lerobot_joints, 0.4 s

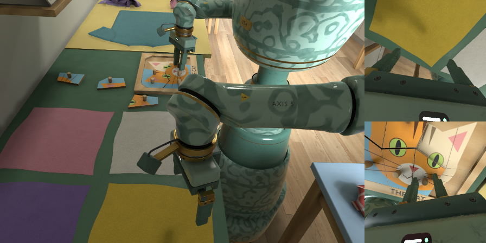R joints -22 -4 6 117 147 105 129, 236 -255 787, 8 1 -100, 19 -98 1, 34. L joints 32 46 -42 87 84 -102 57, 437 351 864, -1 0 -100, 0 -100 0, 110. Torso joints 431. Base. Camera 581 631 1307, -30 -70 -65, -94 35 5
{"right_j1.pos": -22.3, "right_j2.pos": -4.3, "right_j3.pos": 5.9, "right_j4.pos": 117.1, "right_j5.pos": 146.8, "right_j6.pos": 104.7, "right_j7.pos": 128.8, "right_grip.pos": 31, "left_j1.pos": 32.2, "left_j2.pos": 45.9, "left_j3.pos": -42.4, "left_j4.pos": 86.8, "left_j5.pos": 84.1, "left_j6.pos": -102.0, "left_j7.pos": 57.1, "left_grip.pos": 100, "t1.pos": 430.7, "forward.pos": 0.0, "left.pos": 0.0, "turn_left.pos": 0.0}

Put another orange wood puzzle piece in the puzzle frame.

{"right_j1.pos": -22.0, "right_j2.pos": -2.3, "right_j3.pos": 4.2, "right_j4.pos": 120.8, "right_j5.pos": 144.9, "right_j6.pos": 110.6, "right_j7.pos": 125.9, "right_grip.pos": 36, "left_j1.pos": 32.3, "left_j2.pos": 45.9, "left_j3.pos": -42.5, "left_j4.pos": 86.8, "left_j5.pos": 84.1, "left_j6.pos": -102.0, "left_j7.pos": 57.1, "left_grip.pos": 100, "t1.pos": 430.7, "forward.pos": 0.0, "left.pos": 0.0, "turn_left.pos": 0.0}
